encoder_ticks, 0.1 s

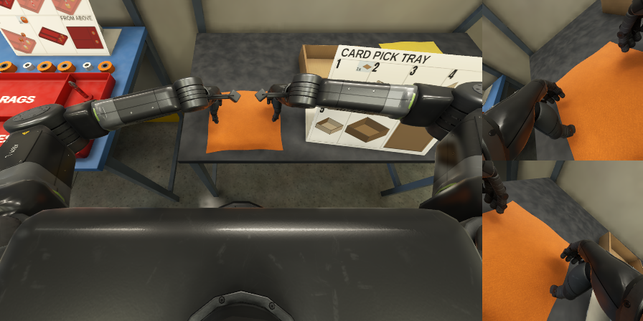R joints 74 42 -95 110 36 -63 78, 482 -115 56, 1 7 -100, 99 11 1, 63, tips 15 8 124, 21 86 125, 4 86 125, -13 87 121, -28 89 109. L joints 62 37 -81 111 30 -75 76, 474 87 55, 1 -7 -100, -100 4 -1, 63, tips 15 -8 124, 21 -86 125, 4 -86 125, -12 -87 122, -28 -89 109. Torso joints 326. Base. Head 0 66. Camera 61 0 573, 39 0 -92, 0 -100 0
2892,2525,968,3304,2456,1329,2934,63,15,8,124,21,86,125,4,86,125,-13,87,121,-28,89,109,2754,2464,1128,3306,2391,1196,2915,63,15,-8,124,21,-86,125,4,-86,125,-12,-87,122,-28,-89,109,326,0,0,2048,2049,2799

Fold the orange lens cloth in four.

2865,2518,958,3281,2425,1353,2948,64,15,7,124,21,86,125,4,86,125,-13,87,121,-28,89,110,2729,2457,1117,3285,2360,1218,2924,63,15,-7,124,21,-86,125,4,-86,125,-12,-87,122,-28,-89,109,326,0,0,2048,2049,2799
